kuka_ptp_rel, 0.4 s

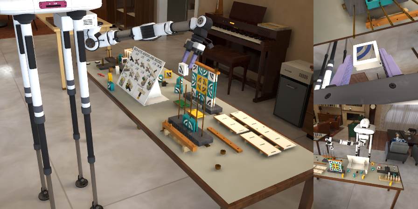R joints 38 103 83 33 64 111 -79, 549 -560 356, -41 0 -91, 0 -100 0, 53. Torso joints 683. Base. Camera -381 -1891 883, 45 79 -43, 87 -49 2

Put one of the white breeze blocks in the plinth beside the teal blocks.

PTP_REL {A1 -0.84, A2 -1.32, A3 0.30, A4 1.28, A5 0.36, A6 -1.28, A7 0.30}
GRIP(43.7)
SET_base({forward 0.0, left -0.3, turn_left -0.01})
